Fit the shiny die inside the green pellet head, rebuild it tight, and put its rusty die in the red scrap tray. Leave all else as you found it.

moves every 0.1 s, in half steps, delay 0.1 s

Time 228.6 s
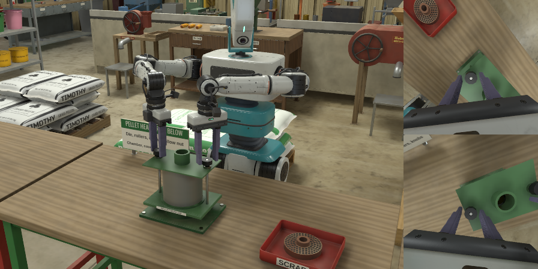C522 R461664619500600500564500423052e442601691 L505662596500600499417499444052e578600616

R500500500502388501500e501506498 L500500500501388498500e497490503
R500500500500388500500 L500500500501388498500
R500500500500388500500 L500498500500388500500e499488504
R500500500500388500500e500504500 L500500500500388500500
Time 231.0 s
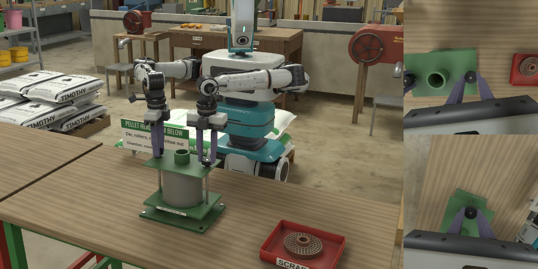C522 R461664618500600500536500593034e442604691 L505662596500600500589500454034e577594618

R499500502500612500500 L502500501500612500500
R499500502500612500500 L502500501500612500500
R499500502500614500500 L502500501500612500500
R501500504500614500500e499490502 L504500499499612502500e505508495
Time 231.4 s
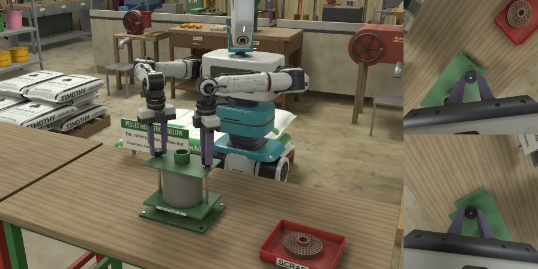C522 R461664618500600500594500534034e442603691 L505662596500600500524500403034e577597617

R501500504500612500500 L504500499499612502500
R501500504500612500500 L504500499500612500500
R501500504500612500500e499492502 L502500499500612500500e501506498
R501500502500612500500 L502500499500612500500
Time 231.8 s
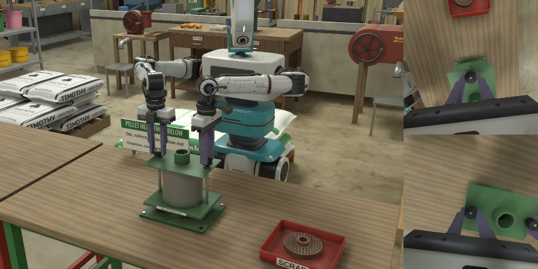C522 R460664618500600500592500460034e442602691 L505662597500600500451500413034e577599616

R503500503500612500500 L502500499499612502500
R503500503500612500500e501492502 L502500499499612502500e503506497
R503500503500612500500 L502500499499612502500
R503500503500612500500 L502500499499612502500
